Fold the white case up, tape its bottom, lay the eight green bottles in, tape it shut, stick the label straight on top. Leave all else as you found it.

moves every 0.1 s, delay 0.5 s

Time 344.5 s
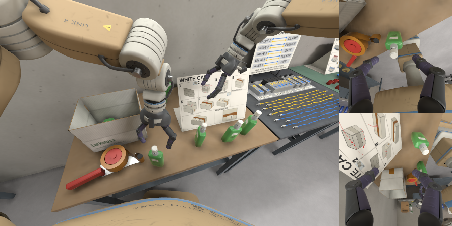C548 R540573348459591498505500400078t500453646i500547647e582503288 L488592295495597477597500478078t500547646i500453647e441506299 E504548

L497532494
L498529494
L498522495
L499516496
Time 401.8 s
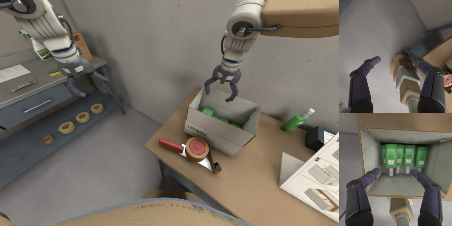C548 R554576345509598515584500446070t500456646i500543646e575500287 L425571339495598517595500532070t500544646i500457646e399495283 E504548

hold
R501499498
B497499496
B490495485
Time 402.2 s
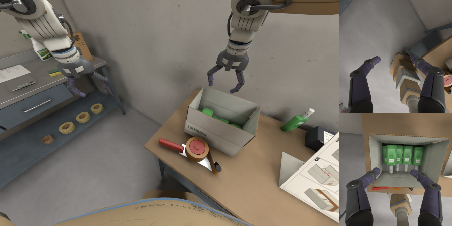C548 R554567345509598515584500446070t500456646i500543646e570495284 L425571339495598517595500532070t500544646i500457646e399495283 E504548

B479491468
B468487453
B459484440
B455482433
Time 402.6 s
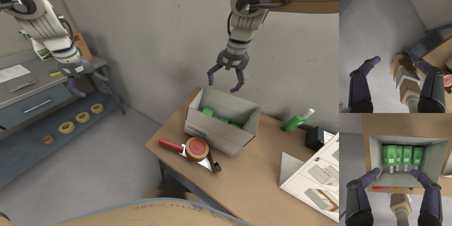C548 R554567345509599514584500446070t500456646i500543646e570495283 L425571339495598517595500532070t500544646i500457646e399495282 E504548

B452481430
B455482434
B459484440
B467487451
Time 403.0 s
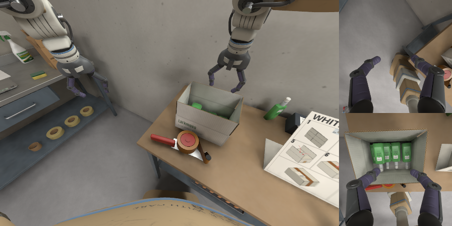C548 R554567344509599515584500446070t500456646i500543646e572495282 L426570338495598517595500532070t500544646i500457646e399494282 E504548

B477490466
B489495484
hold
hold
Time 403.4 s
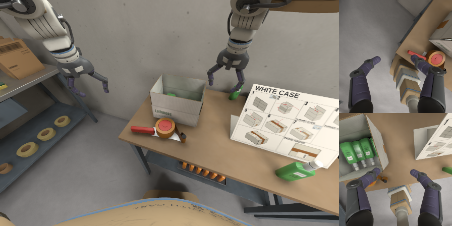C548 R554567345509598515584500446070t500456646i500543646e569495284 L425570340494598517595500532070t500544646i500457646e398495284 E504548

hold
hold
hold
hold
